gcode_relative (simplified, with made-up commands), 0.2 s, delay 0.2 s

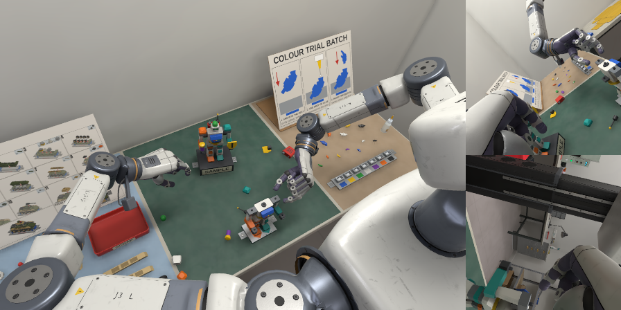R 365 -61 167, -3 89 -46, -100 0 6, 19, tips 15 23 124, 15 71 126, 7 43 74, -10 41 65, -22 39 58. L 524 193 214, 2 -41 -91, 1 91 -41, 23, tips 15 -20 124, 15 -73 125, 6 -43 74, -10 -40 66, -21 -39 60. Base. Camera 40 340 960, 51 -34 -79, -50 -87 5

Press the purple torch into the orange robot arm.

T1 G91 G1 X1.3 Y-14.9 Z3.2 A-3.8 B4.5 C-5.8 S19.2
T2 G91 G1 X-25.8 Y-17.2 Z-25.5 A4.7 B-2.9 C-5.9 S22.5
